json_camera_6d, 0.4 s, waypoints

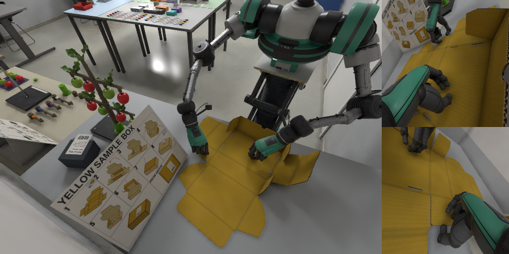R 52 112 853, 8 70 71, 40 62 -67, 17, tips 15 24 109, 17 67 109, 6 44 74, -10 40 66, -22 39 60. L 301 126 799, 4 66 75, 99 -10 3, 16, tips 16 -35 121, 23 -65 124, 6 -66 124, -10 -41 64, -21 -39 58. Base. Camera 1497, -6 -66 -75
{"right": {"position": [0.052, 0.112, 0.853], "rotation": [0.910, -0.343, 0.231, 0.405, 0.624, -0.668], "gripper": 0.017, "thumb": [0.015, 0.024, 0.109], "index": [0.017, 0.067, 0.109], "middle": [0.006, 0.044, 0.074], "ring": [-0.010, 0.040, 0.066], "little": [-0.022, 0.039, 0.060]}, "left": {"position": [0.301, 0.126, 0.799], "rotation": [-0.098, -0.743, 0.662, 0.994, -0.100, 0.035], "gripper": 0.016, "thumb": [0.016, -0.035, 0.121], "index": [0.023, -0.065, 0.124], "middle": [0.006, -0.066, 0.124], "ring": [-0.010, -0.041, 0.064], "little": [-0.021, -0.039, 0.058]}, "base": [0.000, 0.000, 0.000]}

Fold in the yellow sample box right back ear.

{"right": {"position": [0.060, 0.102, 0.830], "rotation": [0.909, -0.345, 0.232, 0.416, 0.775, -0.476], "gripper": 0.004, "thumb": [0.020, 0.027, 0.107], "index": [0.017, 0.068, 0.108], "middle": [0.006, 0.044, 0.074], "ring": [-0.010, 0.040, 0.066], "little": [-0.021, 0.039, 0.059]}, "left": {"position": [0.307, 0.136, 0.811], "rotation": [-0.097, -0.747, 0.658, 0.993, -0.115, 0.016], "gripper": 0.030, "thumb": [0.015, -0.025, 0.124], "index": [0.023, -0.070, 0.125], "middle": [0.006, -0.068, 0.125], "ring": [-0.010, -0.041, 0.064], "little": [-0.021, -0.039, 0.058]}, "base": [0.000, 0.000, 0.000]}
